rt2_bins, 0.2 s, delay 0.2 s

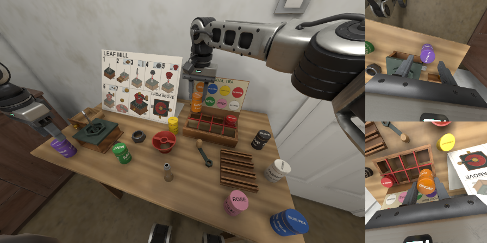R 547 17 158, -1 0 -100, 16 99 0, 40. L 319 475 109, 0 0 -100, 16 99 0, 62. Base. Head 9 43. Camera 122 12 414, 72 11 -68, 15 -99 0

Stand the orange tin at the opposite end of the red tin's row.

0 128 128 110 128 128 128 184 128 128 128 128 128 128 112 128 128 128 128 128
